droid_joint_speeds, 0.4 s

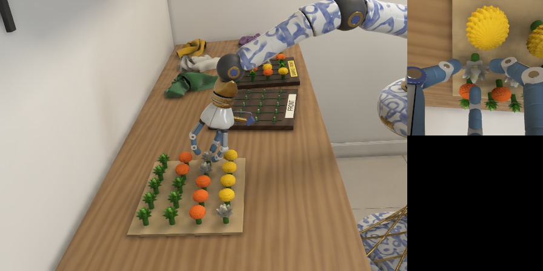R joints -10 64 -19 52 16 47 -55, 766 3 53, 32 -7 -94, 62 77 16, 43, tips 0 -29 146, 25 15 147, -25 15 147. Torso joints 511. Base. Camera 986 1075 663, -17 -87 -45, -96 25 -11

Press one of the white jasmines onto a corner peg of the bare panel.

[0.00, 0.02, 0.00, -0.01, 0.00, -0.01, 0.00, 0.72, 0.000, 0.005, 0.000, -0.006, -0.003, 0.000, 0.006, -0.003, 0.000, 0.000, 0.000, 0.000, 0.000]
